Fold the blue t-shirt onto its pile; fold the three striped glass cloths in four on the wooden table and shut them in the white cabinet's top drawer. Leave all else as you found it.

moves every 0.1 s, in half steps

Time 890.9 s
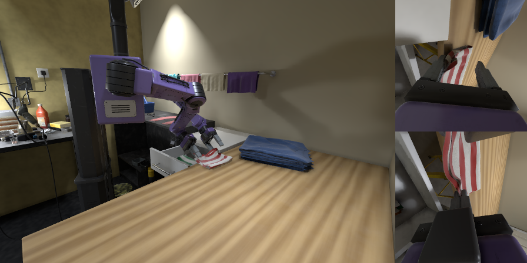C516 R503600475559562447543421456005e493514446 L531595492551561440543421456072e447517574

hold
hold
hold
hold
hold
hold
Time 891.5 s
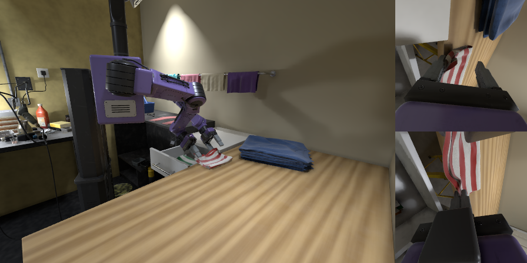C516 R503600475559562447543421456005e493514446 L531595492551561440543421456072e447517574

hold
L491514510500500500460
L482524518500500500460
L479532523500500500460
L479528521500500500469
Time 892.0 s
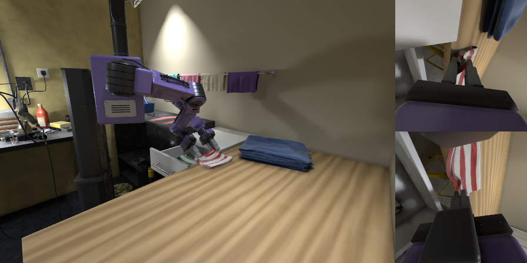C516 R503600475559562447543421456005e493514446 L529598494551561440543421456007e444519575

L485520514
L491514508
hold
hold
hold
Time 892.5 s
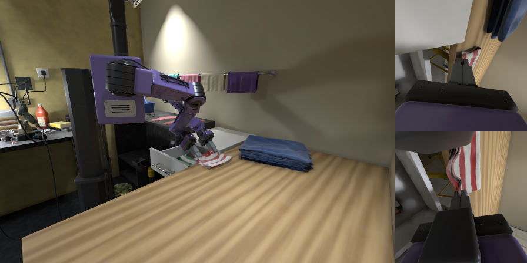C516 R503600475559562447543421456005e493514446 L528600495551561440543421456005e442522575

hold
hold
L497502503
hold
hold
hold
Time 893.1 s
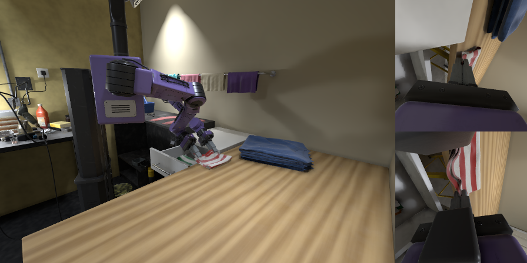C516 R503600475559562447543421456005e493514446 L528600495551561440543421456005e442521575

hold
L499502504
hold
hold
hold
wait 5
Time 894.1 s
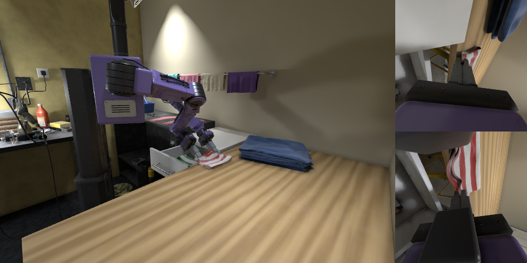C516 R503600475559562447543421456005e493514446 L528600495551561440543421456005e442522575

hold
hold
hold
hold
hold
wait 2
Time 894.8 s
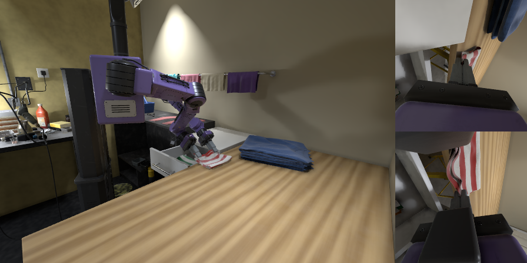C516 R503600475559562447543421456005e493514446 L528600495551561440543421456005e442522575

hold
hold
hold
hold
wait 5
R498494499505502504500 L498492501505502504500
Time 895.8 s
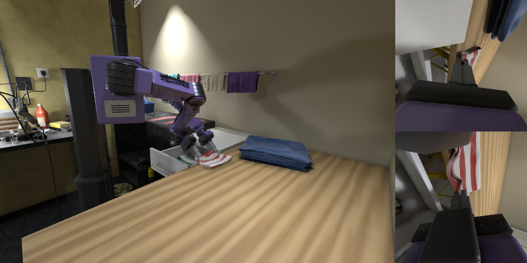C516 R503600475559562447543421456005e493514446 L528600495551562440543421456005e442522575

R501482498510504509500 L497480503510504509500
R504466495518506518500e555468429 L499464504518506516500
R508456494524506524500 L499456504524506524500
R509450490527502527500 L500448500529502528500
R511446491529496528500 L501446498531496530500
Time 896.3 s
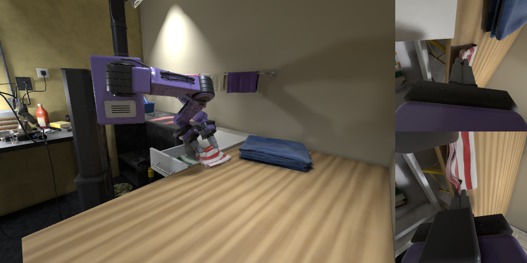C516 R505592474547577457553436444005e501508435 L528592495540576449552435445005e449508574

R509446490529494528500e552474369 L501446498531494530500
R506446493529492528500 L500446500531492530500
R504446495527490529500 L498446501531490530500
R502446499525488528500 L494444505529488529500
R502444501525486528500e514496383 L489444509529486529500
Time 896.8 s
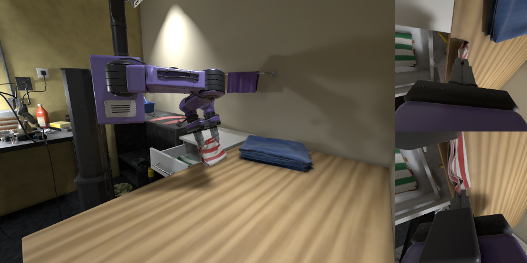C516 R506581472532592477568461438005e508502413 L528581495525592469567460438005e457491566

R501446502525486528500e508504383 L485444514527486529500
R502448509524480526500e502512396 L479446521523480528500
R500452513518476522500 L477450529520476525500
R501460517513476519500 L476460532515476521500
R499470518509480513500 L478470533510480516500
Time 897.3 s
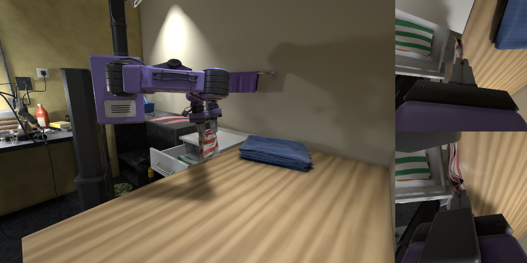C516 R507570473517598495582483445005e509502399 L525570500512598486581482445005e459479560

R498482514506488508500 L482484524505486510500
hold
hold
hold
R497502503
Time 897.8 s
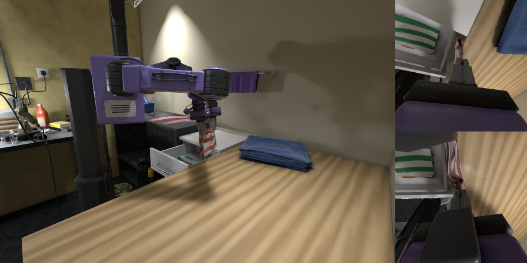C516 R507568475515599498584486448005e509502397 L524568502509599488584486448005e458477560

L497502503
hold
hold
hold
hold
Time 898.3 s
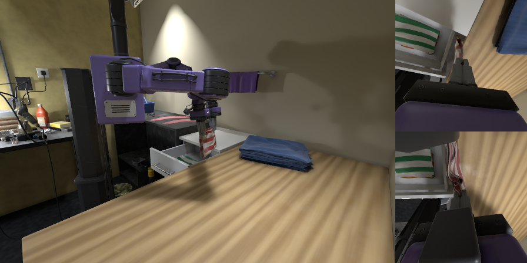C516 R507568475515599497584486448005e509502397 L524568502509599488584486448005e458477560

hold
hold
hold
hold
hold
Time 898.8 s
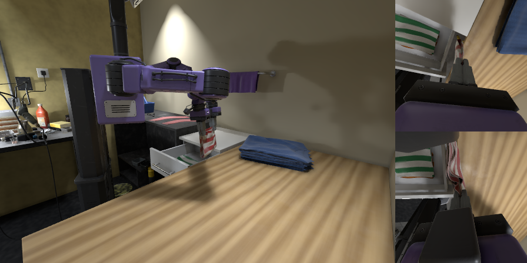C516 R507568475515599497584486448005e509502397 L524568502509599488584486448005e458477560

hold
hold
hold
hold
hold
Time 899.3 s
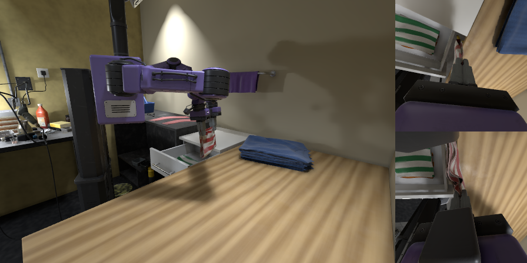C516 R507568475515599497584486448005e509502397 L524568502509599488584486448005e458477560

hold
hold
hold
hold
hold
